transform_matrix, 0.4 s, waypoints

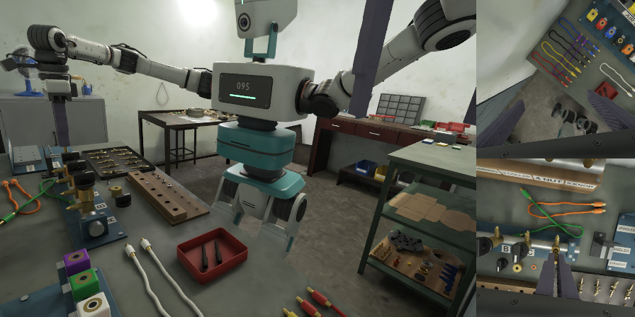R 556 -305 987, 0 0 -100, -22 -98 0, 6. L 464 464 1175, 0 0 -100, 59 -81 0, 128. Base. Camera 811 461 1195, -78 -54 -32, -59 81 8
right matrix: 0.976 -0.219 -0.003 0.556 -0.219 -0.976 -0.004 -0.305 -0.002 0.004 -1.000 0.987; gripper: 0.006
left matrix: 0.808 0.589 0.002 0.464 0.589 -0.808 0.003 0.464 0.004 -0.001 -1.000 1.175; gripper: 0.128
base: 0.000 0.000 0.000

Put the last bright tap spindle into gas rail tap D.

right matrix: 0.976 -0.219 -0.003 0.556 -0.219 -0.976 -0.004 -0.305 -0.002 0.004 -1.000 0.979; gripper: 0.000
